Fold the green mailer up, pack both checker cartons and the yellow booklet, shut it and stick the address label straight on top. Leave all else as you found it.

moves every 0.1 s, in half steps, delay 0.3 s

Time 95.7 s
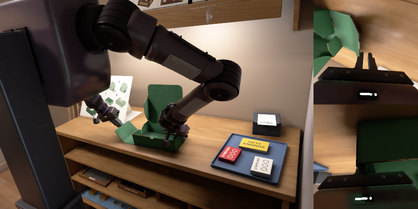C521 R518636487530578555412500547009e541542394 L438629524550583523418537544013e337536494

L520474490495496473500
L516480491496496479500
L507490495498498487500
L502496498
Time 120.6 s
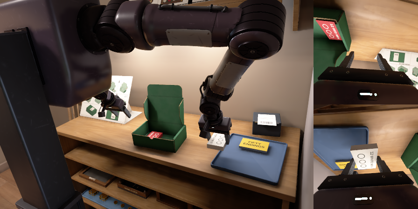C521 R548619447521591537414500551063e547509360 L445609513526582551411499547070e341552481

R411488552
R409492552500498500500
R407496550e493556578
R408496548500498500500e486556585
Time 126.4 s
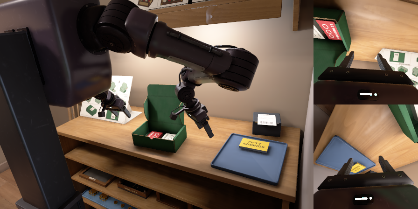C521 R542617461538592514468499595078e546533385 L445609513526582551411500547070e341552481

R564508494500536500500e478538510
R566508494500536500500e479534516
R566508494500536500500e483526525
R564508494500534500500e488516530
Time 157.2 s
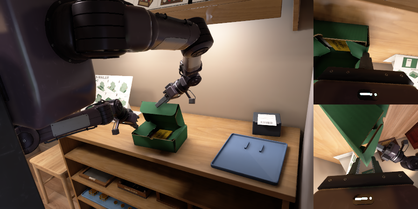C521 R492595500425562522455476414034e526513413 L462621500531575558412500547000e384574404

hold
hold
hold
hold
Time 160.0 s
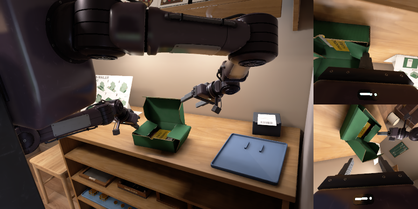C521 R528588476439550562422447466075e548514367 L463621499531576558412500547000e384574404

R512540500492534513500
R514540499492534513500
R514540499492534513500
R512542500491536515500
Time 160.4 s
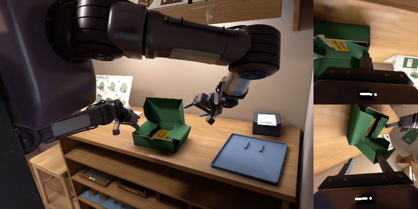C521 R531597476452549573422438490075e547520362 L463621499531576558412500547000e384574404

R512540502493536515500
R512540500493534513500
R511534498492528511500
R508526500495522507500
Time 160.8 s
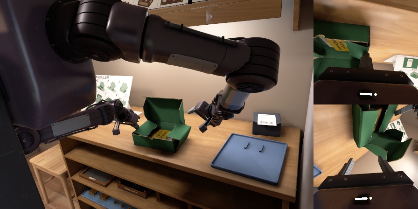C521 R535607476467549581431429515075e546525359 L463621499531576558412500547000e384574404

R504514501497514504500
R500506500
hold
hold
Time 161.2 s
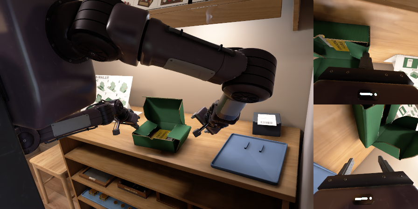C521 R537614476480551584441426531075e544530358 L463621499531576558412500547000e384574404

hold
hold
R497498504
R495498505
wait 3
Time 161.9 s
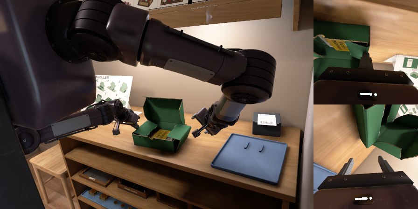C521 R537614476480551584441426532075e544531358 L463621499531576558412500547000e384574404

R493504503500500500467
R487510506
R484514507
R484516509
R482516509
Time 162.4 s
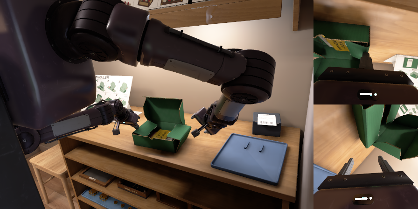C521 R536614476480551584441425532075e543531359 L463621499531576558412500547000e384574404

R482516509
R482516509e495508517
R484514509
R484512509
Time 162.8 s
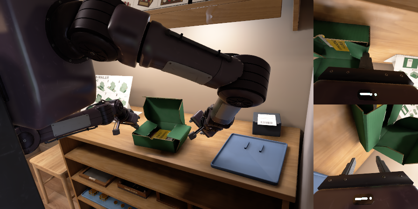C521 R533618478480551584441425532054e542534361 L463621499531576558412500547000e384574404

R482514507
R477508512
R468502516
R464500518
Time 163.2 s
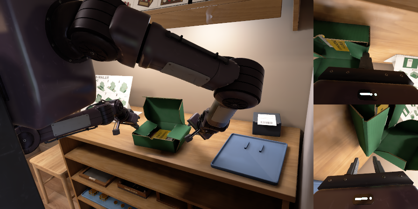C521 R530621480480551584441425532042e541536364 L463621499531576558412500547000e384574404

R464502518
R468502516497500495500
R471504515494500489500
R473506515491500482500
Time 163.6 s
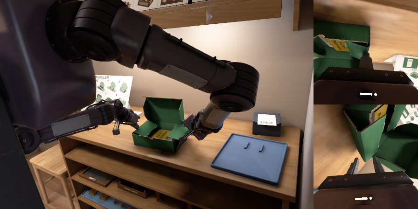C521 R524623483480551584441425532042e539538366 L463621499531576558412500547000e384574404

R480508510486500475500e501492527
R486510508483500470500
R489510506482500468500
R491512502482500468500
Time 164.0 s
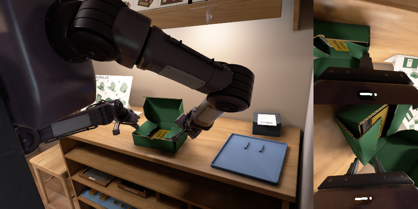C521 R518624486485556582436432535042e538539370 L463621499531576558412500547000e384574404

R491514502482500468500
R493518503482500468500
R495520503482500468500e484502542
R498520502482500466500e482502543
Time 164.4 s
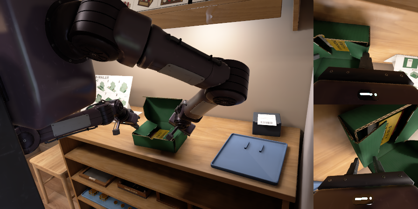C521 R516626487500568573422454542042e538538376 L463621499531576558412500547000e385574404

R498520500482500466500e478506543
R500520498482500468500
R505520497482500468500
R507522495483500470500
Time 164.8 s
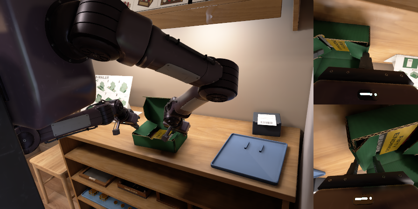C521 R515630488518575564414481547042e535538384 L463621499531576558412500547000e385574404

R509522494486502477500
R507520493490502486500
hold
R507518493494500497500
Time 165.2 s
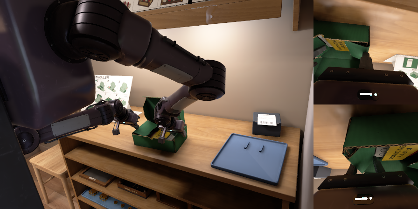C521 R515632488535576555412506547044e530540392 L463621499531575558412500547000e385574404

hold
hold
R503512493498502502540
R502506490499502504500
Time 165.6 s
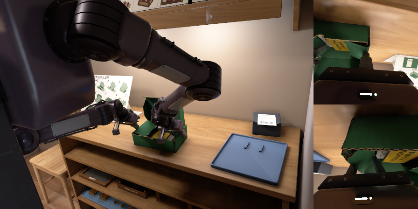C521 R515632488539575553413512547045e528540393 L463621499531575558412500547000e385574404

R500498488499500506500
R499492486500500508500
R496486489504500509500
R494486491504500509500e514488488 L496516497
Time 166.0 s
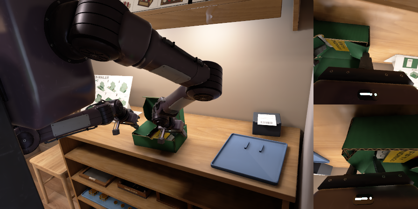C521 R515632488538575554413510547044e529540393 L463621499531576558412501547000e385574404

R495486493503500507500
R497488495503500507500
R494502499
R491516502
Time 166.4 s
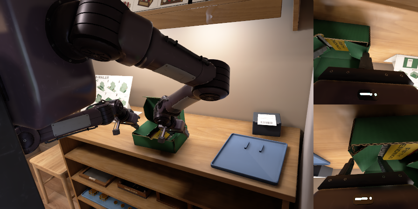C521 R515630485533576556412503547080e532539389 L463621499531575558412500547000e385574404

R493522503
R495520503
R498520502
R498518502
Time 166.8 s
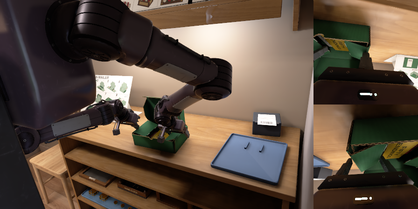C521 R513630485530577557412500547084e533539388 L463621499531575558412500547000e385574404

R491510504
R487508506
R480508508
R480508508498500500500
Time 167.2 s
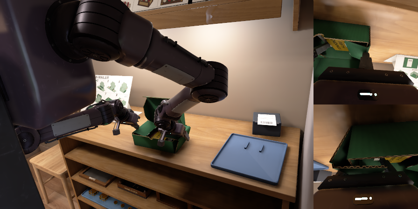C521 R513634486530577557412500547084e531540389 L463621499531575558412500547000e385574404

R478508508
R478504506
R485494503
R492482500
